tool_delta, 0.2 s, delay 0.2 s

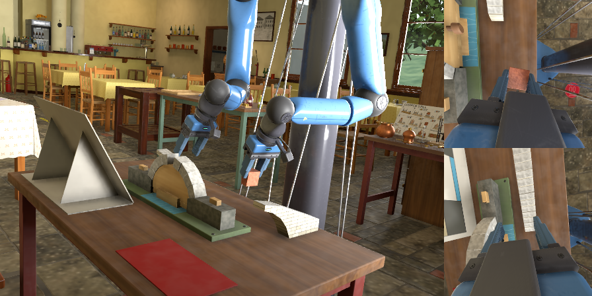R -87 288 1348, -36 89 29, 73 8 68, 64. L 113 312 1234, -23 89 40, 87 1 49, 39. Base. Camera 1227, 2 20 98, 100 -8 0

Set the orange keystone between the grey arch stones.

R513525541491505499500 L539411462504500492489 B500500500
